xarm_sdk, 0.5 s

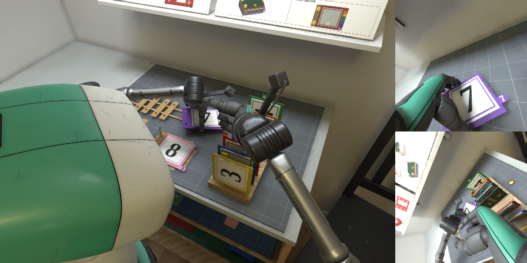R 438 144 277, -21 97 -9, 79 12 -60, 11, tips 15 29 124, 15 66 126, 6 44 74, -10 40 66, -21 39 60. L 527 331 43, 0 0 -100, -54 -84 0, 96, tips 15 13 122, 21 -107 124, 4 -107 124, -12 -109 120, -28 -101 104. Base. Camera 142 -237 667, 38 59 -71, 81 -59 -6
right.set_servo_cartesian([437.9, 143.8, 276.9, -98.2, -52.4, 18.9])
right.set_gripper_position(95)
right.move_thumb(14.6, 29.2, 124.1)
right.move_index(15.0, 66.3, 125.8)
right.move_middle(6.2, 43.7, 74.3)
right.move_ring(-9.9, 40.0, 66.3)
right.move_little(-21.1, 39.0, 60.0)
left.set_servo_cartesian([526.9, 331.1, 43.0, -179.8, 0.2, -32.7])
left.set_gripper_position(850)
left.move_thumb(15.3, 13.3, 121.9)
left.move_index(21.2, -106.8, 123.7)
left.move_middle(4.0, -107.5, 124.2)
left.move_ring(-12.4, -109.3, 119.6)
left.move_little(-27.9, -101.3, 104.0)
base.move(0.0, 0.0, 0.0)

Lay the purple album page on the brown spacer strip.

right.set_servo_cartesian([438.0, 143.8, 276.7, -98.2, -52.3, 18.9])
right.set_gripper_position(98)
right.move_thumb(14.5, 29.3, 124.1)
right.move_index(14.9, 65.9, 125.8)
right.move_middle(6.1, 43.7, 74.6)
right.move_ring(-10.0, 39.9, 66.3)
right.move_little(-20.7, 39.1, 60.0)
left.set_servo_cartesian([527.2, 331.2, 53.0, -180.0, -0.1, -32.9])
left.set_gripper_position(802)
left.move_thumb(15.0, 3.3, 123.9)
left.move_index(20.9, -97.9, 126.4)
left.move_middle(4.1, -102.8, 125.0)
left.move_little(-27.9, -101.4, 104.2)
base.move(0.0, -0.1, 0.0)
